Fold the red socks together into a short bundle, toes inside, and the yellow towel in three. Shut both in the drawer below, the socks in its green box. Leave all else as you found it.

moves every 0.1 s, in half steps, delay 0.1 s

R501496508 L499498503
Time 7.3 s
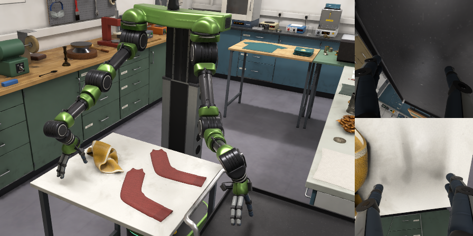C524 R390715586500600500447500415126t500425646i512574647m488574647e411628647 L575715513511588454555533576126t500575645i512426647m488426647e546667611

R503492507 L499492503
R503480507e500484500 L499480503e499480496
R503462507e500468500 L499462503e499464496
R501442508e501456502 L501444504e500448496
R502430510e499440498 L501430504e500440496
R502428510e499438498 L501430504e500436496
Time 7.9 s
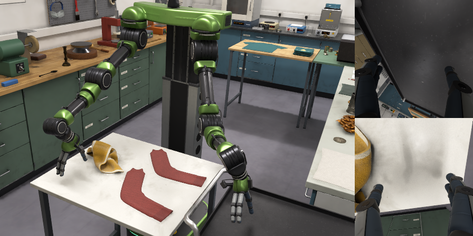C524 R390710586500600500447500415126t500425646i512574647m488574647e411624647 L575710513511588454555533576126t500575645i512426647m488426647e546663611

R502430510e499432498 L499430503e500436496
R502434510e499436498 L499434503e499436496
R502436510e500438500 L499436503e499436496
R502440510e501446502 L499442503e499438496
R504452509e500444500 L500454504e499440498
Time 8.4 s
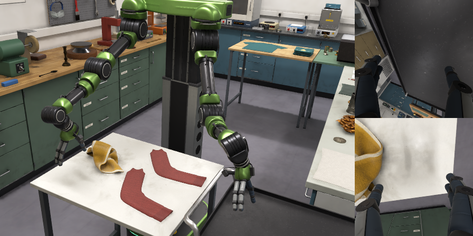C524 R390697586500600501447501415126t500425646i512574647m488574647e411612647 L575697513511588454555533576126t500575645i512426647m488426647e546650611

R504468509e500460500 L500470504e499460498
hold
hold
hold
R490498495493506503500t500503500i500497500m500497500e500518511 L485488495491496504500t500497500i500504500m500504500
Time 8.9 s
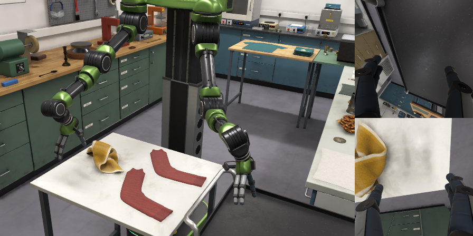C524 R390691586500600500447500415126t500425646i512574647m488574647e411605647 L575691513511588454555533576126t500575645i512426647m488426647e546643611

R479500484484512508500t500512500i500489500m500489500 L467478487481492507500t500488500i500512500m500512500
R465500475473522512500i500489500m500489500 L438462478469484514500t500488500i500512500m500512500
R455496470465530515500t500511499i500489499m500489499 L414448475458478520500t500489500i500511500m500511500
R451492472461534515500t500511499i500490499m500490499 L392438479450474527500t500489500i500511500m500511500
R451486478461538515500t500511500i500489500m500489500 L381432485449470534500t500489500i500511500m500511500
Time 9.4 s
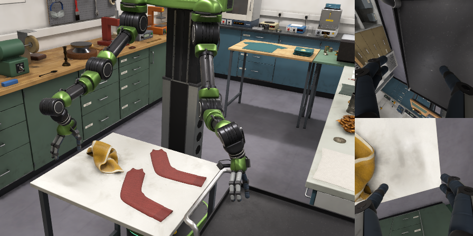C524 R386692582494599489439488421106t500438646i512561647m488561647e411616653 L567687509510581443547547575106t500562646i512439647m488439647e543645614

R455480489460538513500t500512500i500488500m500488500 L373432499451470540500t500489500i500511500m500511500
R460476502460540513500t500512500i500487500m500487500 L372434512455468545500t500489500i500511500m500511500
R467470519460542509500t500512500i500488500m500488500 L372438529459468550500t500489500i500511500m500511500
R473466531462542506500t500512500i500488500m500488500 L373442542465468554500t500489500i500511500m500511500
R479462546461544504500t500512500i500488500m500488500 L374450558473470557500t500489500i500512500m500512500
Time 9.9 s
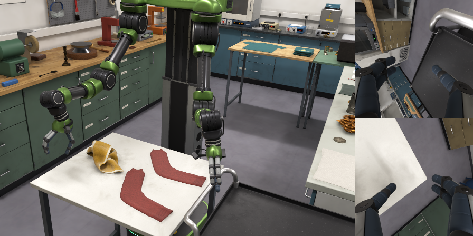C524 R376688579479592467424463447070t500456645i512543646m488543646e413634666 L542673508506560421515578561072t500545646i512456647m488456647e537653624

R486460559462544501500t500512500i500488500m500488500 L377456570480472561500t500488500i500512500m500512500
R493458573463544497500t500512500i500488500m500488500 L383466581488474560500t500488500i500512500m500512500
R502456585466544494500t500503500i500497500m500497500 L388474589495476562500t500498499i500501499m500501499
R511458592469542490500t500512497i500491498m500491498 L394482598503478559500t500491497i500507498m500507498
R518460594470540488500t500502500i500499500m500499500 L398488605509478558500t500495500i500504500m500504500
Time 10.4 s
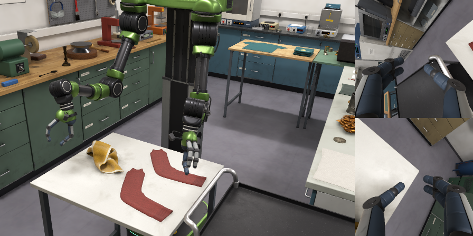C524 R373680590466581453413454484038t500472646i512527647m488527647e418650686 L518665521501551414470583548041t500530646i512471647m488471647e533659638

R525464595474538486500t500510497i500492498m500492498 L405494611515480556500
R529468594477536483500t500499501i500499501m500499501 L411500615520482554500t500500501i500500501m500500501
R535474594480534482500t500505499i500496499m500496499 L417506619524484551500t500489497i500509498m500509498
R537476593482534481500t500496502i500501501m500501501 L422510621529486549500t500499500i500502500m500502500
R541480591483532479500 L427512624532488546500t500494499i500505499m500505499
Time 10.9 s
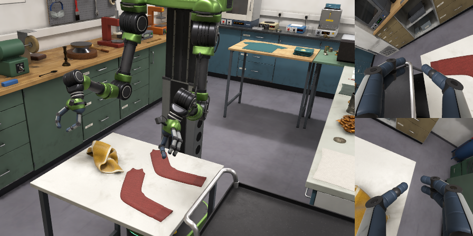C524 R378673608461576448408463515026t500479644i512522646m488522646e427660705 L498664543493558419435559548030t500523645i512476646m488476646e532663653

R545482590484530476500 L432512626535490542500t500504502i500498501m500498501
R548484589486530475500 L438514630538492539500t500504501
R551488585488528473500 L442514631541492536500t500504501
R553490585491528471500 L450514628542494531500
R554494580492528469500 L458512621540494528500
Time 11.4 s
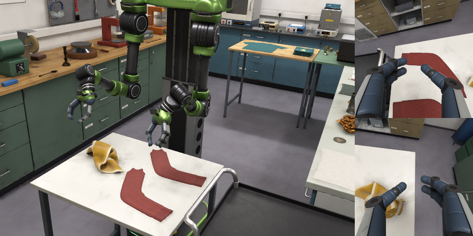C524 R387670626462577449410481538030t500476646i512523646m488523646e438664722 L484667568480572434419525552029t500523646i512478647m488478647e536664667

R550496569496524472500 L467510600536496521500
R541498553495518476500 L477506575527498515500
R527500532499512485500 L487504545516500509500
R515500516499506492500
R505500507 L499500509
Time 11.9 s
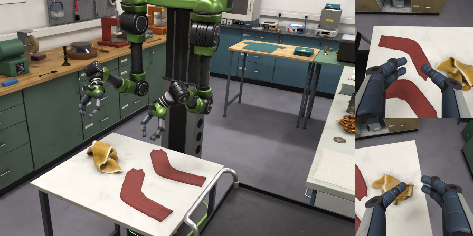C524 R396669639469581451415499552030t500476646i512523646m488523646e447664734 L477669588471582450415502553029t500524646i512478647m488478647e539664676

hold
hold
hold
hold
R501498504
R502498506 L503498503
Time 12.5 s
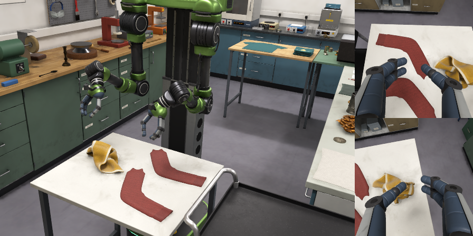C524 R396669640469582451415500553030t500476646i512523646m488523646e448664734 L477669589470582451415500553029t500524646i512478647m488478647e539664676

hold
hold
hold
hold
B501504502
B504516508
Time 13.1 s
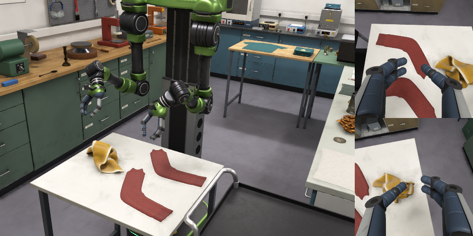C524 R397669640469582451415500553030t500476646i512523646m488523646e448664735 L477669589470582451415500553029t500524646i512478647m488478647e539664676

B507532516
B509544523
B510548525
B509543522
B507531515
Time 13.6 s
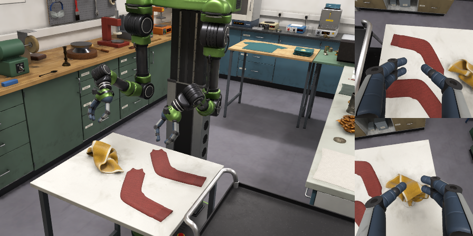C524 R414669622472582450412500548030t500476646i512523646m488523646e459664720 L497669576473582449412501548029t500524646i512478647m488478647e554664667

L489494514500500500500 B503513507
R484500517 L484492517
hold
hold
hold
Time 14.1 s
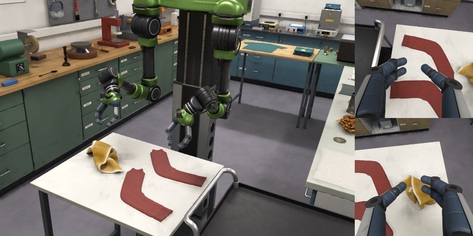C524 R421669615474582449411500546030t500476646i512523646m488523646e465664713 L506669571474582449411500545029t500524646i512477647m488477647e561664663

hold
hold
hold
hold
hold
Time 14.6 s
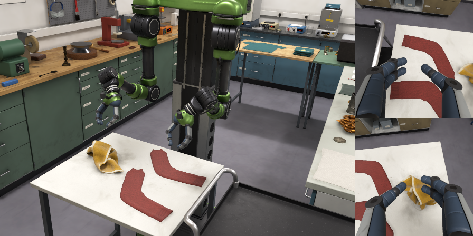C524 R422669614473582449411500546030t500476646i512523646m488523646e465664713 L507670570474582449411500545029t500524646i512477647m488477647e561664663

L497498505
hold
hold
hold
R510508497503504497500 L501508489502500499500
